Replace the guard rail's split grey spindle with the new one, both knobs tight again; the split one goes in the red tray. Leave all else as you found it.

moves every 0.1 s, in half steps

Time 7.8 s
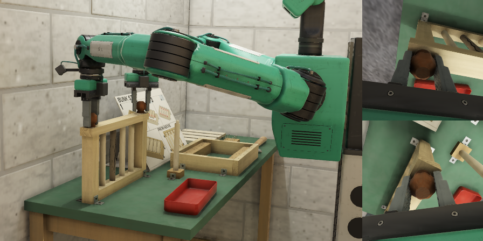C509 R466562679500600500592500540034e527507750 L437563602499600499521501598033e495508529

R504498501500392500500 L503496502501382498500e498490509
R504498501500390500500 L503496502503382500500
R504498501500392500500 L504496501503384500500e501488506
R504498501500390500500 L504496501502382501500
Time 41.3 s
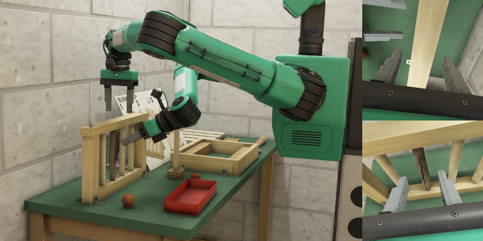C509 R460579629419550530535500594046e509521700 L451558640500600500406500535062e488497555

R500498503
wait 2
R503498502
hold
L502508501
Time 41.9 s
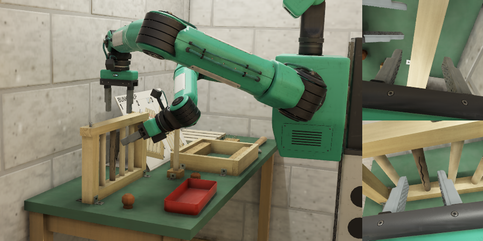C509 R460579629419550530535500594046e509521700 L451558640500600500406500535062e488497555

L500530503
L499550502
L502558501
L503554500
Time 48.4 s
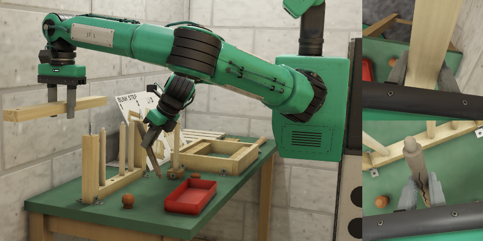C509 R475581626455585527552500586017e509525704 L427551558500600500407500536040e507506513

R564522490471528462500
R563526489470530463500
R564526487469536465500
R566526484466544468500
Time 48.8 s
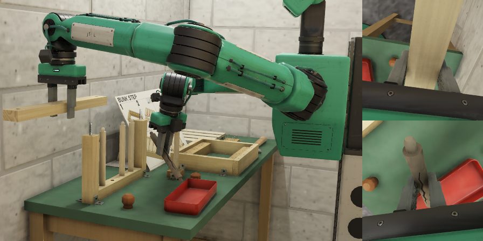C509 R490587623489599511572500569017e509536709 L427551558500600500407500536040e507505512

R568528485464552471500
R566530484461560476500
R566532481457568481500
R565532479455576484500
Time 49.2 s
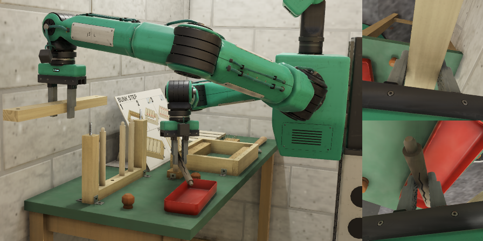C509 R503594619504598483596501529017e513552718 L427551558500600500407500536040e507505512

R561532481454580491500
R555530483457580498500
R542524486466564502500
R529516491478544503500
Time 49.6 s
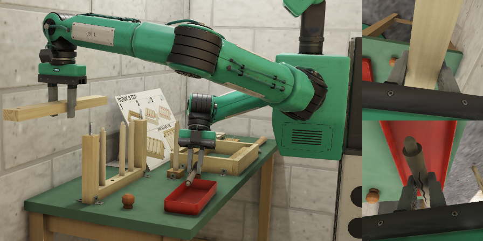C509 R512599616492591459598500483017e522570730 L427550558500600500407500536040e507505512

R515508496489524502500
hold
hold
hold
hold
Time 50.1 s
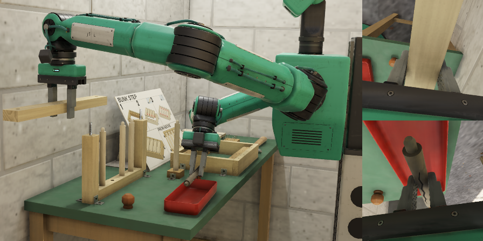C509 R514600616487589455596500472017e524573731 L427551558500600500407500536040e507505512

R500514503
R499532502
R499548502
R500554503
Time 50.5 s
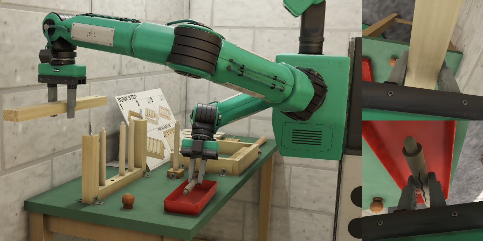C509 R513608616488589455596500472017e525576732 L427551558500600500407500536040e507505512

R503550502499500502500
R503538502
R503528500
R502518501
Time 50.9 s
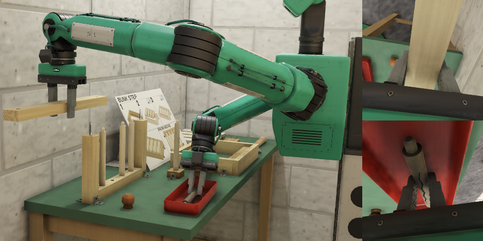C509 R513616616487588455596500472017e528581733 L427551558500600500407500536040e507505512

R502510501
R503502502500500500523
R503500502
hold
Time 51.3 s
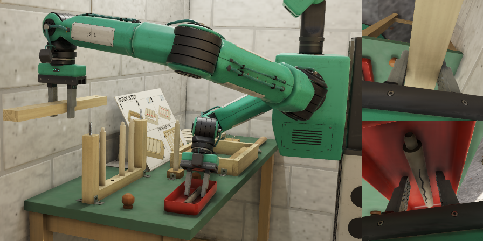C509 R513617616487588455596500472040e529582733 L427551558500600500407500536040e507505512

hold
hold
hold
R502480501
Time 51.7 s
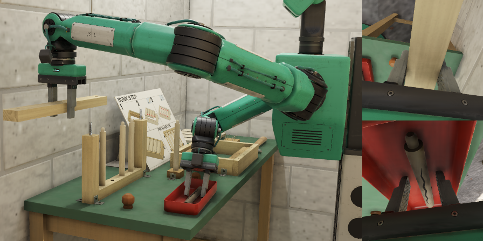C509 R513616616487588455596500472040e529582733 L427551558500600500407500536040e507505512

R502456501
R502426501503500500500
R502406501507500498500
R502396507512494497500
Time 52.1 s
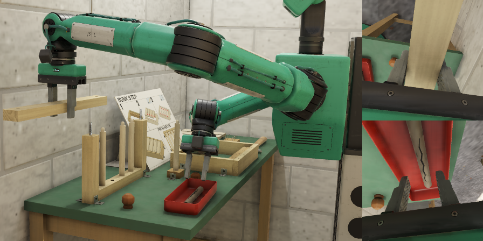C509 R513601616488590458596500473040e524574731 L427551558500600500407500536040e507505512

R501396518518486496506
R498404540520468497500
R494412562520450497500
R489418579521436498500e490430530
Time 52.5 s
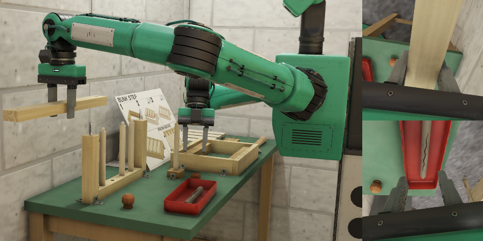C509 R512583624497595468600501493046e518557731 L427551558500600500407500536040e507505512

R488424583520430500500
R486426584520428503500
R483426587520428507500e506406542
R483436591518430509500e515392553
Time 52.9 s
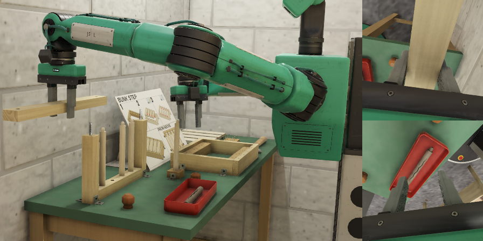C509 R508566643507599485587501549046e517542738 L427551558500600500407500536040e507505512

R479448599516430509500e530388564
R476468607513434509500e541420570
R475484608510438510500e548444573
R478504605508446509500e549472568
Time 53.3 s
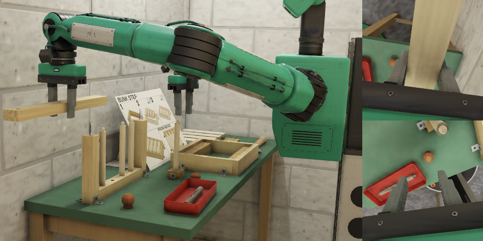C509 R503561665504600497556501583046e525524753 L427551558500600500407500536040e507506512

R479512596507452508500e547492562
R484514575504464505500e537508547
R489510552502476504500
R495504526
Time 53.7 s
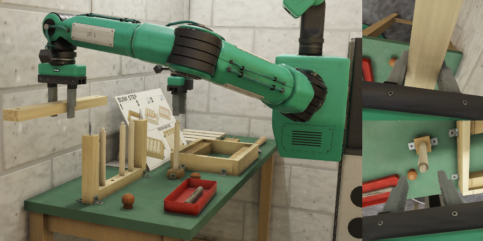C509 R499564679501600500535500594046e534523763 L427551558500600500407500536040e507506512

R500500510502496501500
hold
hold
R500516500
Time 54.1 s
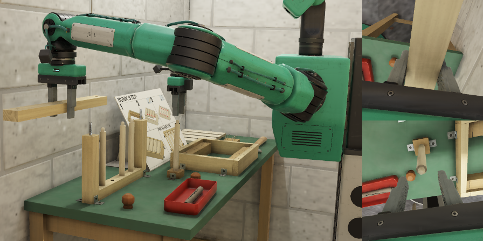C509 R499564679500600500534500594046e534523764 L427551558500600500407500536040e507506512

R500534500
R500548500
R500554500
R502552501
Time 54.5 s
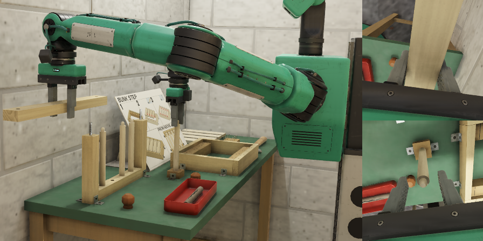C509 R498574679500600500534500594046e534529764 L427551558500600500407500536040e507506512

R503546502
R503534502
R502522501
R502512501
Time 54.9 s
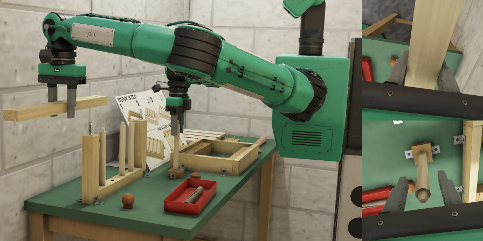C509 R498581679500600500534500594046e534533765 L427551558500600500407500536040e507506512

hold
hold
R504498501500500500460
R503498502500500500460
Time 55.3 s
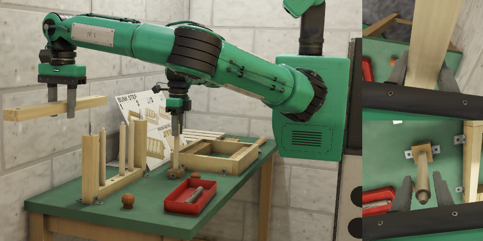C509 R498581679500600500534500594021e534533765 L427551558500600500407500536040e507506512

R502498501500500500468
hold
hold
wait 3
R503484502
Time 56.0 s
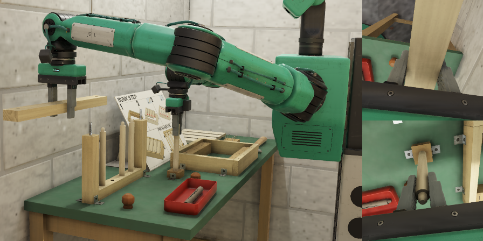C509 R498581679501600500534500594018e534533764 L427551558500600500407500536040e507506512

R503470502
R503454500
R499448494
R482454467
